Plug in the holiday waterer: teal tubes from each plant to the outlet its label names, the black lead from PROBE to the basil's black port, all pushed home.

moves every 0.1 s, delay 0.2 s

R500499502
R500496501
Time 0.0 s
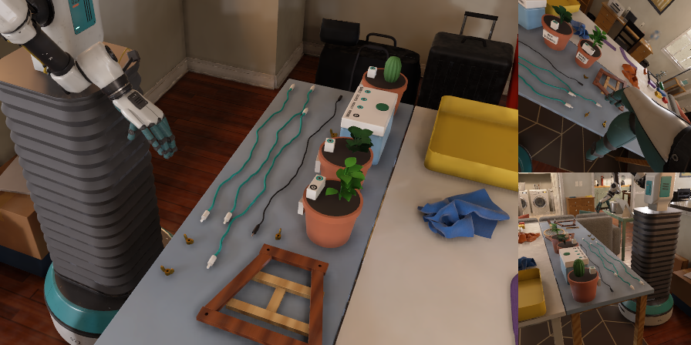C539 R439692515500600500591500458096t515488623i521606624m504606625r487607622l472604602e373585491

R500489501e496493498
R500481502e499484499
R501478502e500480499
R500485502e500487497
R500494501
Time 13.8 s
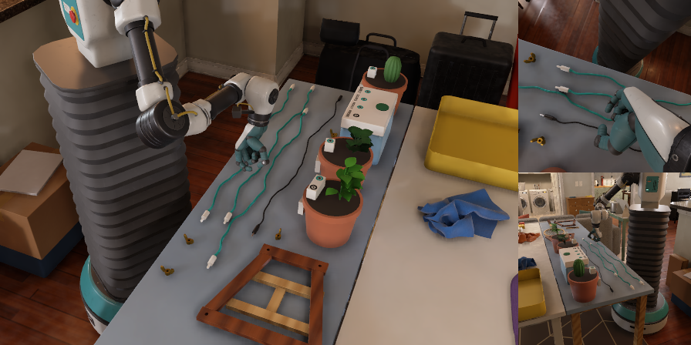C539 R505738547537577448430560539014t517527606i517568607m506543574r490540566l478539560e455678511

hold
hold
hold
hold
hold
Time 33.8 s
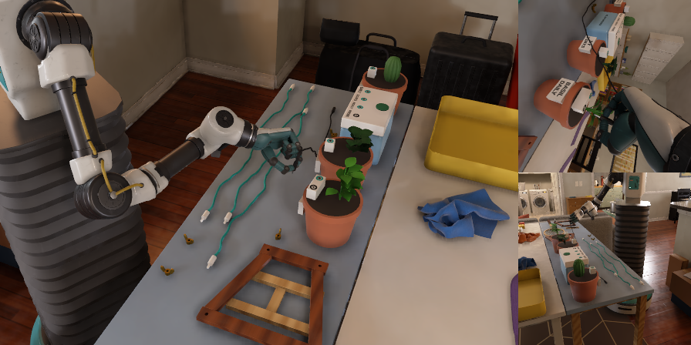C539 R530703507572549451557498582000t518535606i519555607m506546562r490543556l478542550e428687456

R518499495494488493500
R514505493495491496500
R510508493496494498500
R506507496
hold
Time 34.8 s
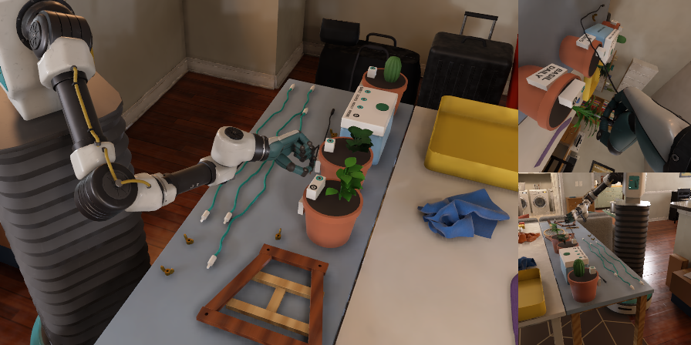C539 R538704505586536463540499592000t518535606i519555607m506545563r490543556l478542550e433678448

R508522506
R506519504
R504516502
R503513501
hold
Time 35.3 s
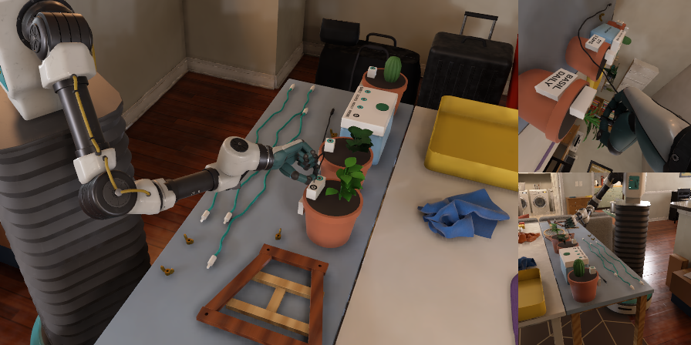C539 R541712507586533462540500592000t518535606i519555607m506545563r490543556l478542550e430688458

hold
hold
hold
hold
hold
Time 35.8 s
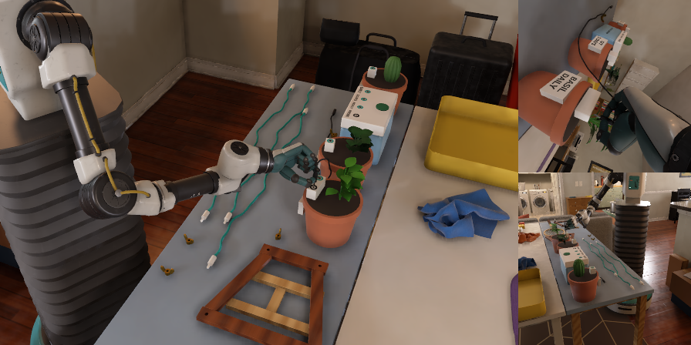C539 R541714507587534463540500592000t518535606i519555607m506545563r490543556l478542550e430689459

R503502499
hold
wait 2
R502504501
R501506501
R502507500
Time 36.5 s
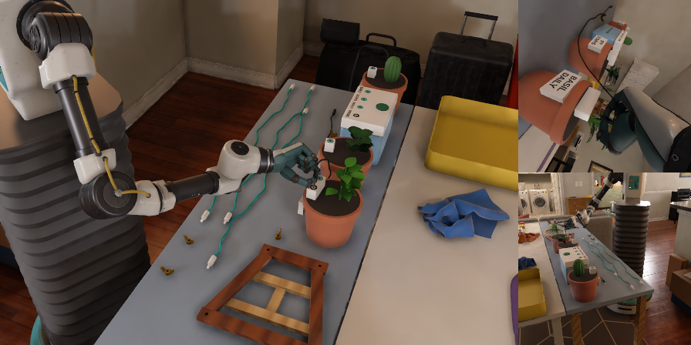C539 R541714507586534463540500592000t518535606i519555607m506545563r490543556l478542550e430688458

R502507500
R503507501499500500500
R503507501498500500500
R503507500499500499500
R503507499501500499500t502515492i503485490
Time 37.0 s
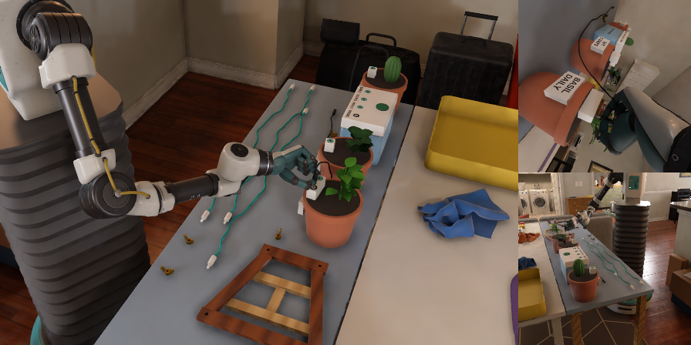C539 R541715507587533462540501592000t518535606i519555607m506545563r490543556l478542550e429690460

R503507499t503518490i504483488
Rt504521487i505481485
Rt504523485i505478482
Rt505525483i506477480
Rt505526482i506476479
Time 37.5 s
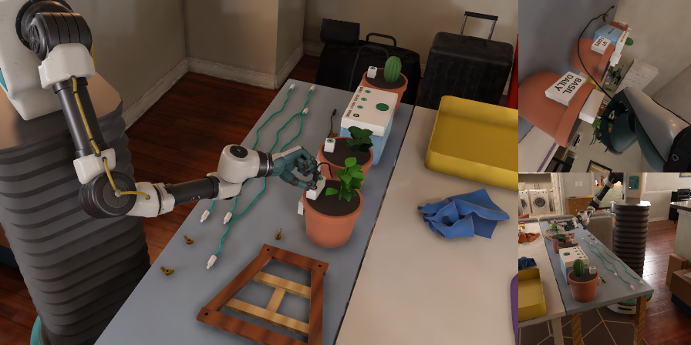C539 R541716507587532462540500592000t517536605i519555607m506546563r490543556l478542550e430689460

R503507499502501499500
R503512498506501497500
R502515497506500498500
R502512498
R502511498
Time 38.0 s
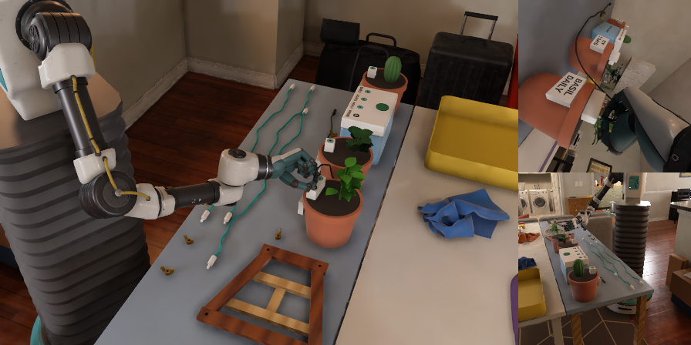C539 R541717507588532464540494591000t515537605i519555607m506546563r490543556l478542550e431688458

hold
R502510498
R502510498501500500500
R503513497503500499500
R503517496504500499500
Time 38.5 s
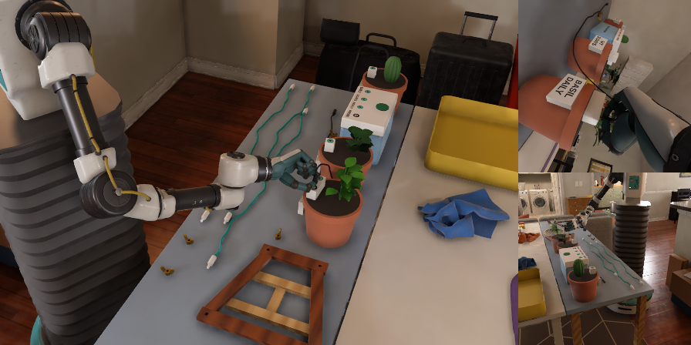C539 R541718507588532464540493591000t514537605i519555607m506546563r490543556l478542550e431688458

R503517496
R503516496501500500500
hold
hold
hold
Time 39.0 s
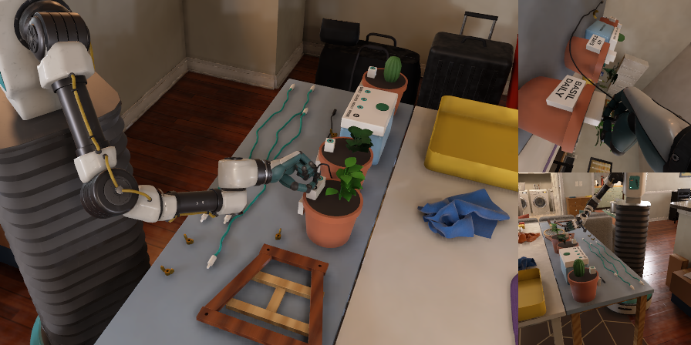C539 R541718507589532466539487591000t512538604i519555607m506546563r490543556l478542550e432686457

R502518496501500500500
R501520496503500500500
R501520496503500500500
hold
R501518496
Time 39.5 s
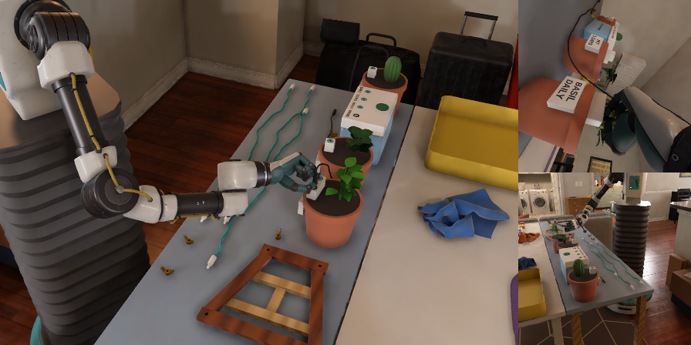C539 R541719507589531467539483590000t510538603i519555607m506546563r490543556l478542550e433686456

hold
hold
R502520496500500501500
R502522496502500500500
R501523496
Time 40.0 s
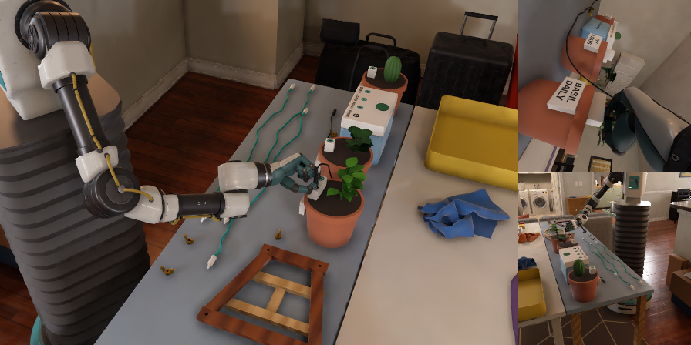C539 R542719507589531467539482590000t510538603i519555607m506546563r490543556l478542550e434685457

hold
hold
hold
hold
R505512497t506513493i503485491
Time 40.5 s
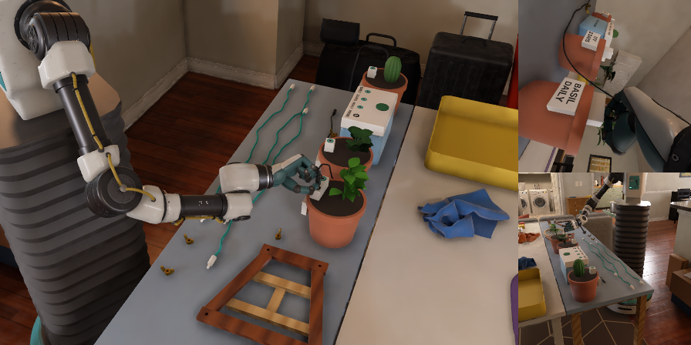C539 R543719507590530468539479589000t510539604i519556607m506546563r490543556l478542550e435685457

R511503498t499500500i500499500
R511502499t500498500i500501500
R508502499t499496500i499504500
R505501499495500499500t501491501i498510500m500499503r500499502l500499501
R502500501491499498500t505487503i499511500m500499506r500496504l501498505
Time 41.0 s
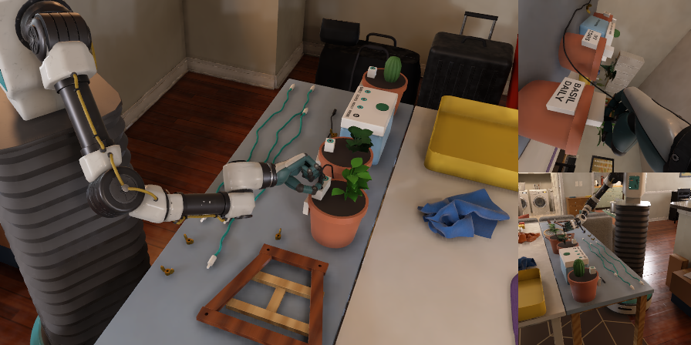C539 R545719506589532468540481590001t510536604i518558607m506546563r490543556l478542550e435685457

R499500501489499498500t506492502i499507500m500498508r500499505l500498504
R498499501489500498500t505497501m500500507r500499503l501498505
R498499500490500498500t503501500m500500505r500501505l500500503
R499499500490500498500m500500503l500501503
R500501500l500500502
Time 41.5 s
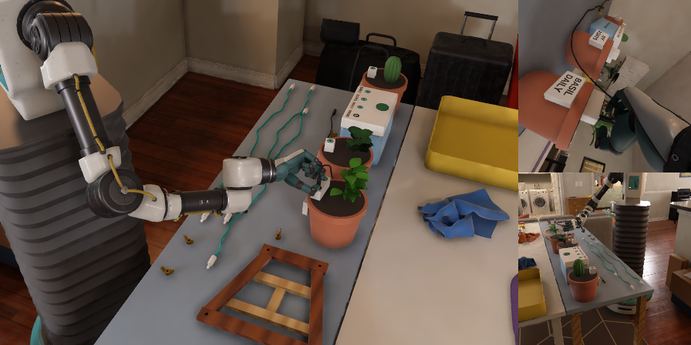C539 R544716507590525464539494592015t516525606i517568607m506544572r490541561l478539556e433687458

Rr500500502
hold
Rr500499501l501500501
Rr500499501l501500501
R504504499t500502500i500499500
R505504500t501506498i501495498m500500498r500500498l500500499
R506504500t500503499i500498499m499500500r500500499l500499500
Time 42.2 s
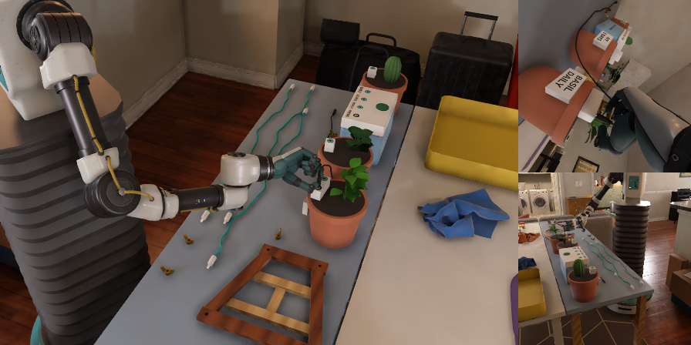C539 R544715507590521462539500592014t517526607i517567607m506544574r490540566l479540559e432688459

Rt500499500i500500501m500500501r500500501
R503504500
Rr500500501
hold
hold
hold
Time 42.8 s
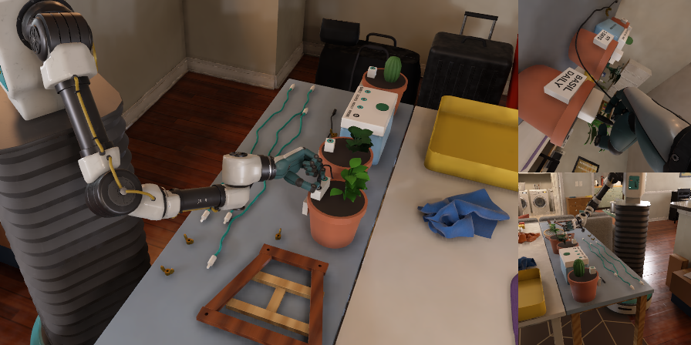C539 R544715507590521462539500592012t517527606i517566608m506543574r490540566l479539559e432688460

Rt500505500i500495500
hold
Ri501495500
Rt501501500i501495500
Rt500497500i500495500
Ri500495500
Ri501495500
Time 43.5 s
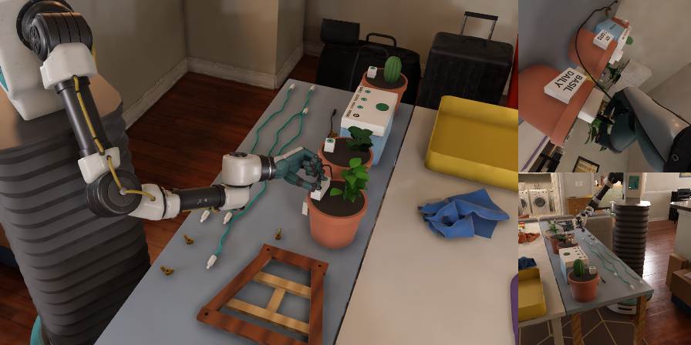C539 R544715507590521462539500592005t517531606i518558608m506543574r490540566l479539559e432688460

Ri501494499
Rt500503499i500497498
Rt501513495i502490493m500500498r500500498l500501499
Rt503523489i504482486m500500497r500500497l501500497
Rt504528483i506477479m500500497r500500497l501501497
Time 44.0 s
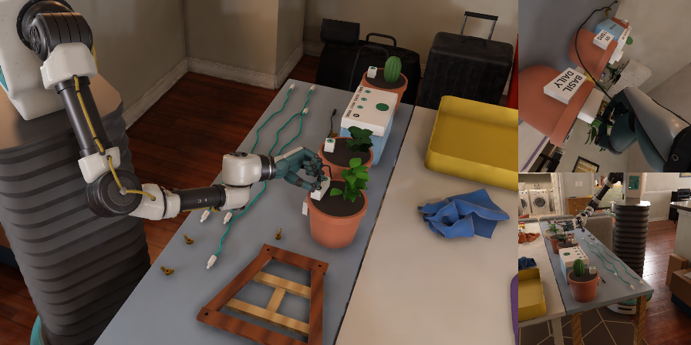C539 R544715507590521462539500592003t517530606i519553608m506543574r490540566l479539559e432688460

Rt504525483m500500497r500500497
Rt504527482i506474478m500500497r500500497l501501498
Rm500500497r500500497l500500498
Rm500500497r500500497l500500498
hold
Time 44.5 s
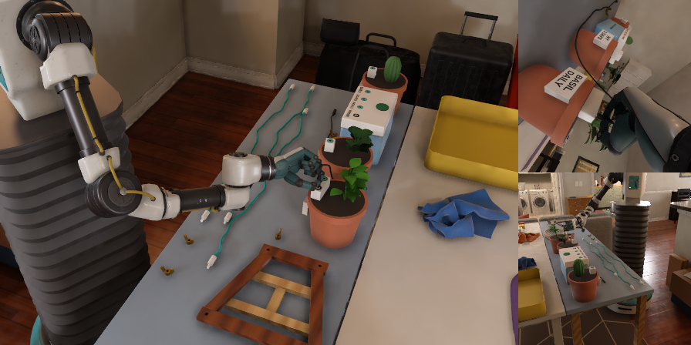C539 R544715507590521462539500592000t517535605i519554607m507544569r490540561l479540555e432688460

R503504499t504525482i507473476m500500497r500501497l500501498
R502509494503500498500
R501514488507501496500m500500497l500501498
R500516488507501497500m500501498r499501499
R501515490
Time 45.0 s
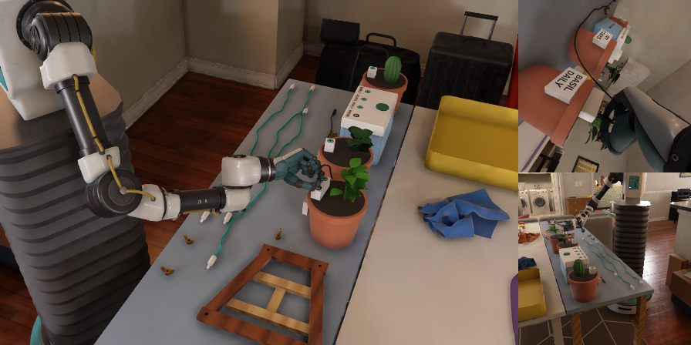C539 R544716506591520463539494592000t516537604i519555608m507544565r490541557l479541552e433686458

Rt505520487i508470474m500501499r500501499l500501499
Rt505518490i508468471r500501499
Rt505518492i507473473
Ri507475474r500501500
R499508500t504510498i505483483m500498504r500500502l500499501
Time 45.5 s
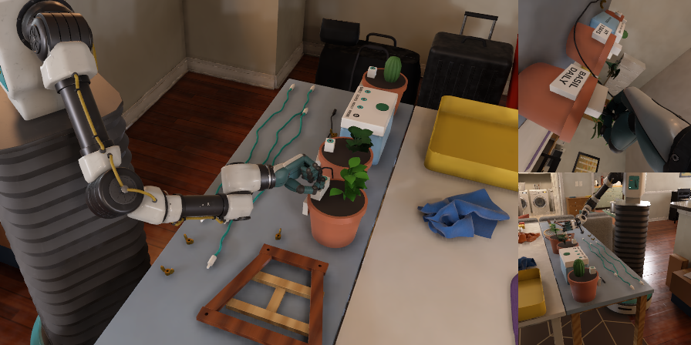C539 R545717503590520462540491591000t516545598i519550609m507546562r490542556l478542551e434685456

R501506499t502496505i501499494m500497507r500498506l501498505
R502505499t501486508i499511497m500497510r500497506l501497506
R502503499t501484509i499511497m500498510r500499507l501498506
Rt500488504i499507495m499500508r500500504
Rt500496500i500502494m499501508r500500502
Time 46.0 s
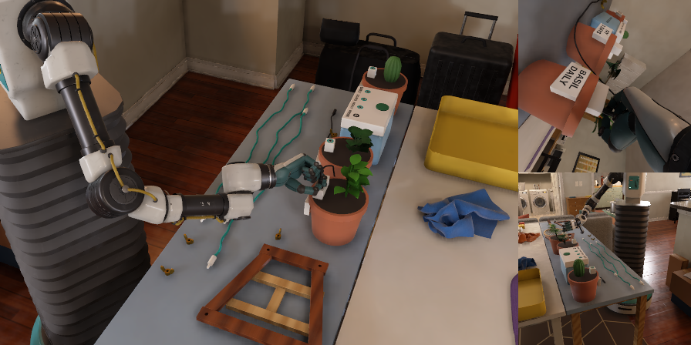C539 R545717504590520462540492591000t517538604i518561611m507544568r490540562l479539556e434685457

R501502501t500500499i501498494m499501506r500500501l500500501
R498501502i501496495m500501506r500500501l500500501
R493499503i501494496
R488497504i501494497m500500501
R487495504i501493498m500500499
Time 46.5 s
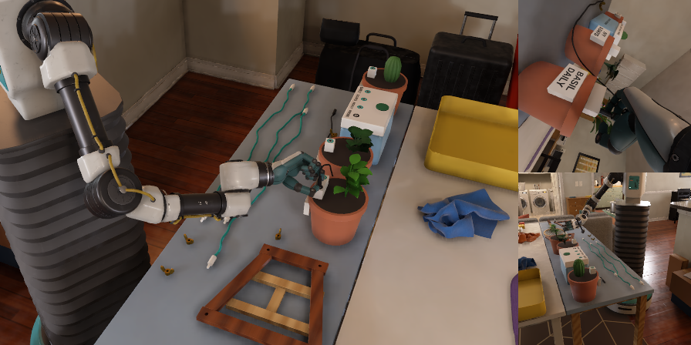C539 R543715505590521463540492591009t517531606i517567606m506544578r490540566l479539559e433685456

R488494503i500495501m500500498
R493495503i500499503m500500498
R497498503m500500498
R500501502
hold
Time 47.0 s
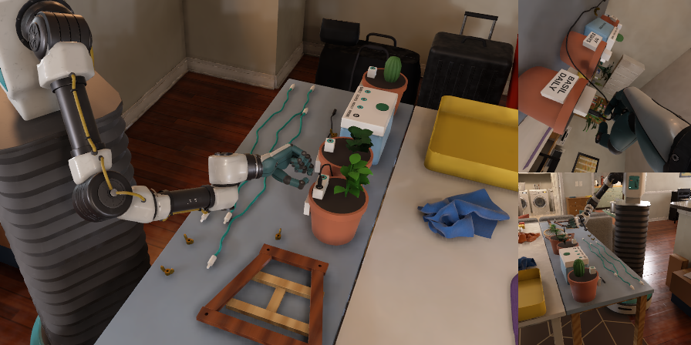C539 R537711507590521463540491591006t517531606i518562607m506544575r490540566l479539559e429685454

hold
R502503500501500500500t500499500i499502500
R500504503504502500500t500496500i499505500
R498505506508505501500
R496507510513507502500
R494508512515509503500
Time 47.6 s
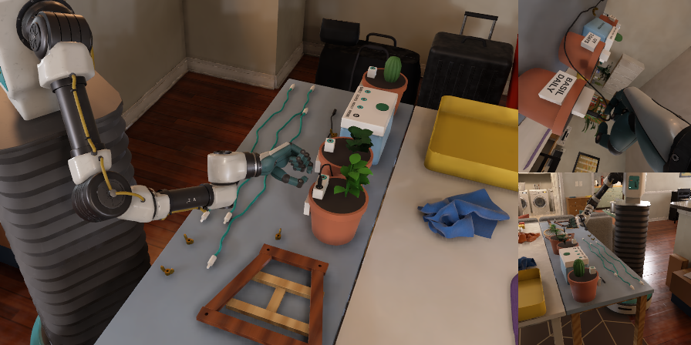C539 R536711507590522462541489591008t517530606i518564607m506544575r490540566l479539559e428686454

R494509514516510503500
R494509514517510504500
R494510514517510504500
R495510513516510505500
R496510513516510505500
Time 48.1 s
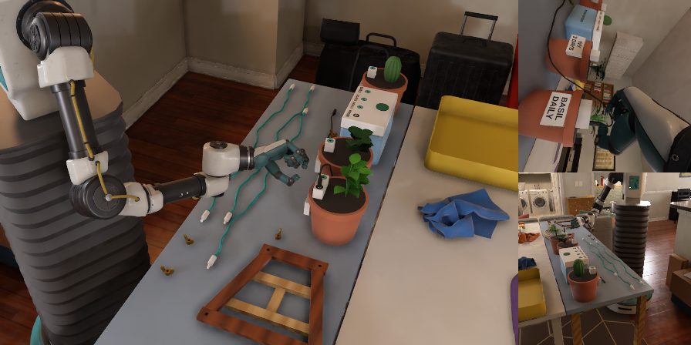C539 R532715514581539456557467576012t517528606i517567607m506544575r490540566l479539559e420697469

R497510513516510505500
R498510510515509505500
R499508508512507504500
R500507505509505503500
R502506503506504502500
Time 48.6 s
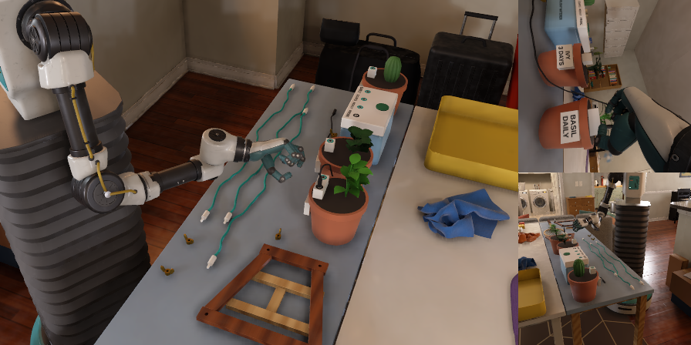C539 R529719520570556456570455555012t517528606i517567607m506544575r490540566l479539559e418702480

R502504501503502501500
R502503501
hold
hold
hold
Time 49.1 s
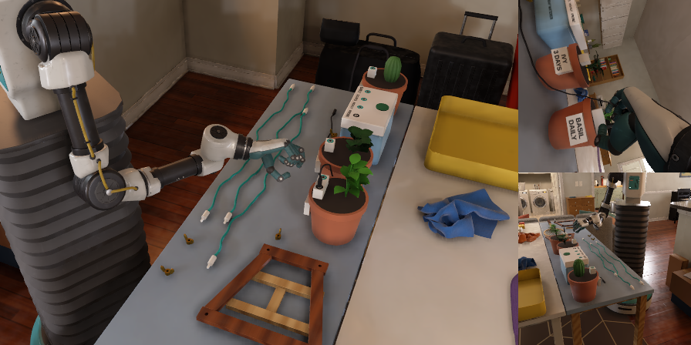C539 R528721521566562458575452546012t517528606i517567607m506544575r490540566l479539559e417703483

hold
hold
R501503500
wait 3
B502501501
B508504505
B516508511
R503503504500500501500 B525512517
B533515521
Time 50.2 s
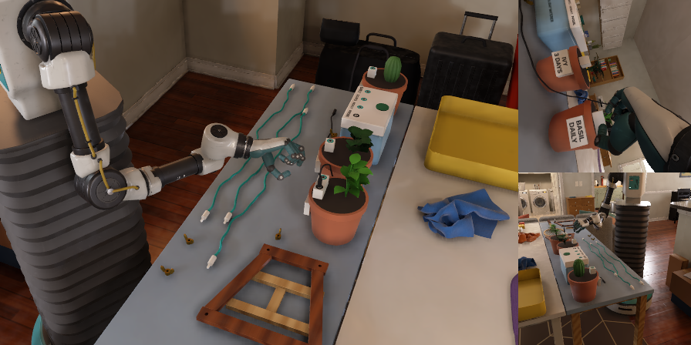C539 R530720526567562459574452547012t517528606i517567607m506544575r490540566l479539559e420703488

B539518525
B544521529
B548524531
B549524532
B550524533
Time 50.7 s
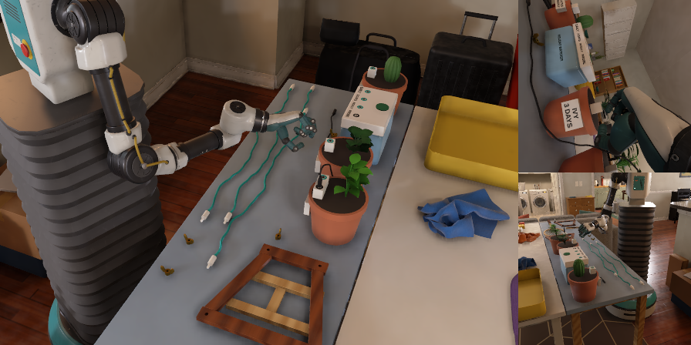C539 R542721563570563466569453554012t517528606i517567607m506544575r490540566l479539559e436703514

B549524533
B546523530
R502503500 B541520527
B537518524
B529514519
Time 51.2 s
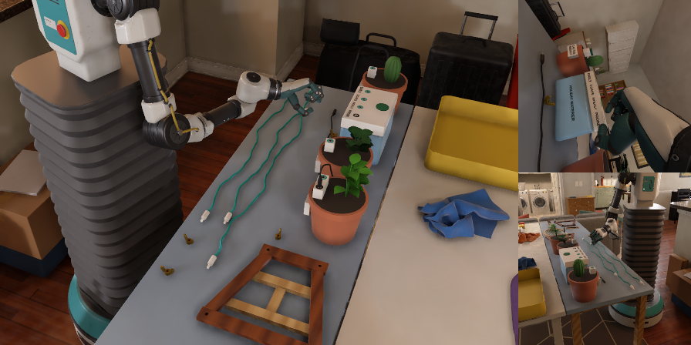C539 R550721608573563474563453562012t517528606i517567607m506544575r490540566l479539559e451703545

B522510514
B513506509
hold
hold
hold
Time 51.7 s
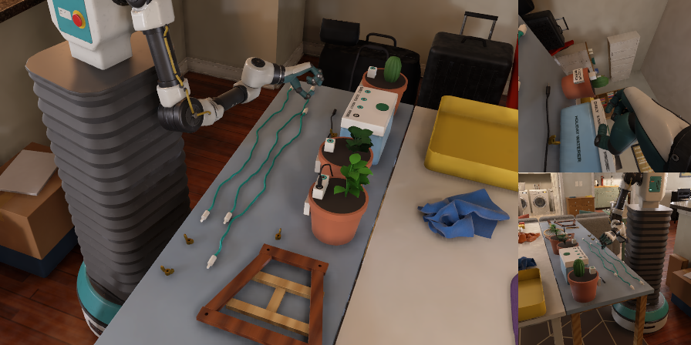C539 R552721626574563477560453565012t517528606i517567607m506544575r490540566l479539559e456703558

hold
hold
hold
hold
hold
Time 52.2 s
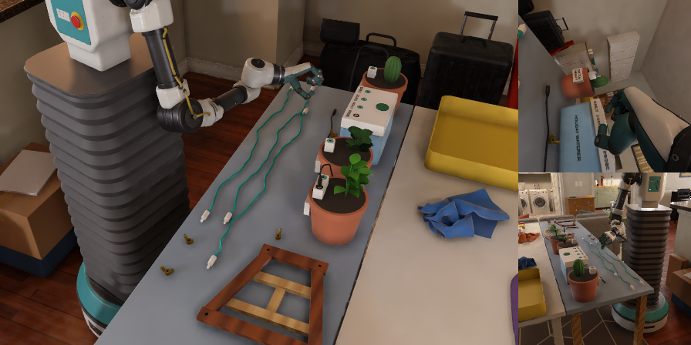C539 R552721625575563477560453565012t517528606i517567607m506544575r490540566l479539559e456703559

hold
hold
R503502500
R504503500503502503500
R505505500507504505500
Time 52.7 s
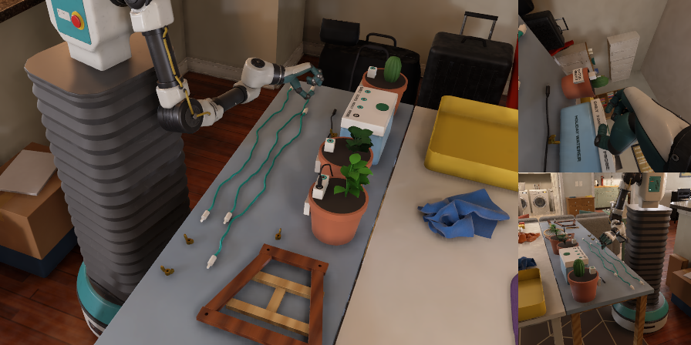C539 R552721625574563477560453565012t517528606i517567607m506544575r490540566l479539559e456703559

R506506501512506507500
R508508501514507509500
R509509502514507510500
R508510503514507511500
R507510504514508511500
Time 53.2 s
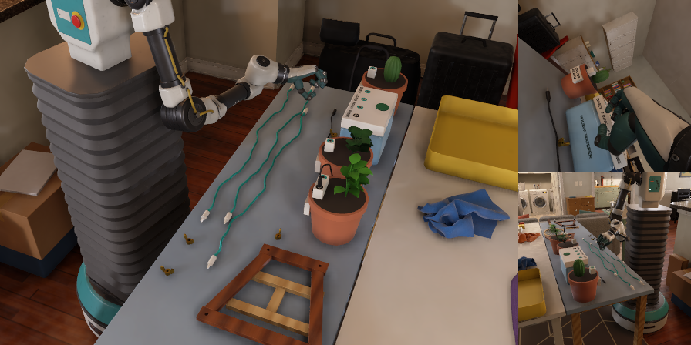C539 R554723625565574483570450550012t517528606i517567607m506544575r490540566l479539559e457703560

R507510505514508511500
R508511506514508510500
R508511506514508510500
R508511507514508511500
R508512509514508511500
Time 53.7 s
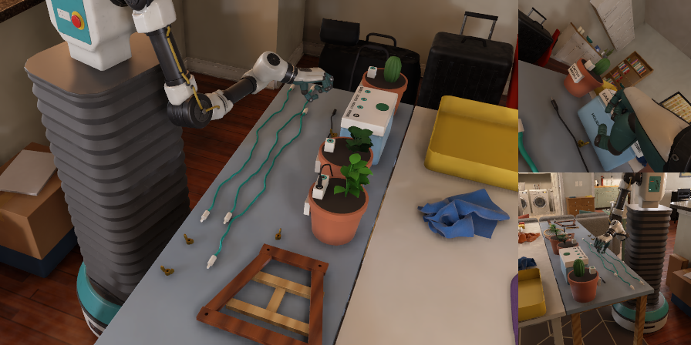C539 R557728628547588498586455525012t517528606i517567607m506544575r490540566l479539559e462703565

R509512510513508511500
R509512510513509511500
R509512511513509511500
R510513512513509511500
R511513513513509511500
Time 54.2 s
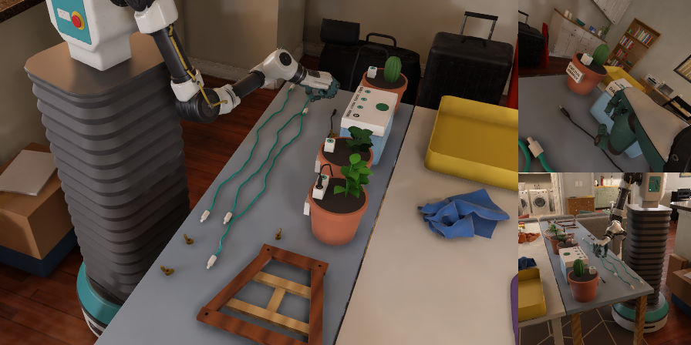C539 R560733633530594514595470501012t517528606i517567607m506544575r490540566l479539559e467702571

R512513513513510510500
R514513514512510510500
R515514515512510510500
R515515514511509508500
R514516512509508507500
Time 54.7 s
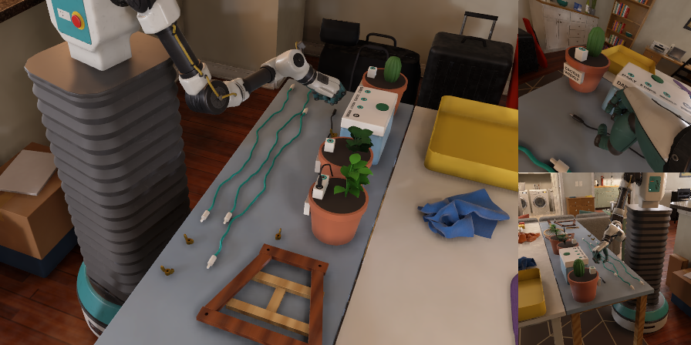C539 R565738640516593533597490479012t517528606i517567607m506544575r490540566l479539559e474699579

R512516510505506505500
R510514508503503503500
R506511505
hold
hold
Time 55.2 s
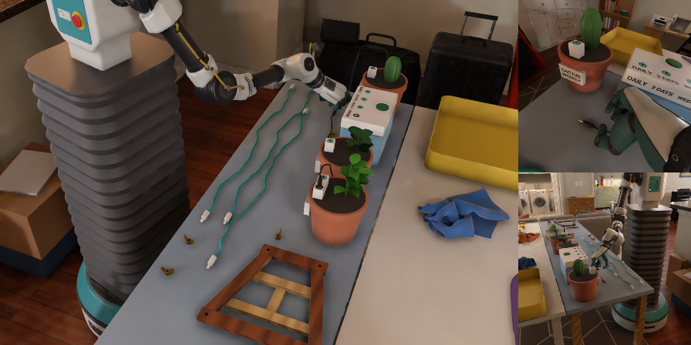C539 R569744645512591540595500470012t517528606i517567607m506544575r490540566l479539559e477697586

hold
R503503500500501500500
R503503501
hold
hold
hold
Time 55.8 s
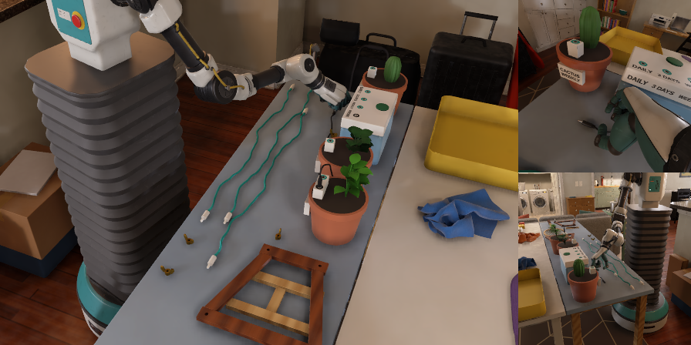C539 R569744645513590541595500469012t517528606i517567607m506544575r490540566l479539559e478697587

R505508508
R509514516
R511523521
R511529520499501500500
R508530514
